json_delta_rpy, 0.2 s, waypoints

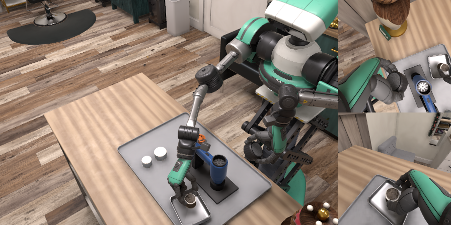R 683 120 75, -5 51 -86, 100 8 -1, 22, tips 14 21 124, 15 71 125, 6 45 62, -10 43 56, -22 42 51. L 466 188 227, 28 -58 -76, 8 -78 63, 52, tips 16 -13 124, 24 -79 125, 6 -81 125, -10 -43 56, -22 -42 51. Base. Camera 1016 555 957, -40 -63 -66, -81 58 -6

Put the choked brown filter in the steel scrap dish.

{"right": {"position": {"x": 0.0, "y": 0.4, "z": -0.7}, "rotation": {"roll": 0.0, "pitch": -0.3, "yaw": 0.1}, "grip": 0.07, "thumb": {"thumb_x": 1.8, "thumb_y": 19.5, "thumb_z": -4.8}, "index": {"index_x": 2.2, "index_y": -19.2, "index_z": -5.2}, "middle": {"middle_x": 0.0, "middle_y": 0.0, "middle_z": -0.1}, "ring": {"ring_x": -0.1, "ring_y": 0.3, "ring_z": -0.1}, "little": {"little_x": 0.4, "little_y": 0.0, "little_z": -0.1}}, "left": {"position": {"x": -0.3, "y": 0.0, "z": 0.1}, "grip": 0.39, "thumb": {"thumb_x": 0.7, "thumb_y": -21.8, "thumb_z": -3.9}, "index": {"index_x": -1.1, "index_y": 9.9, "index_z": -1.7}, "middle": {"middle_x": -0.1, "middle_y": 11.2, "middle_z": -2.7}, "ring": {"ring_x": -0.2, "ring_y": -0.2, "ring_z": -0.3}, "little": {"little_x": 0.5, "little_y": 0.3, "little_z": 0.5}}, "base": {"forward": -0.2, "left": -0.1, "turn_left": 0.0}}
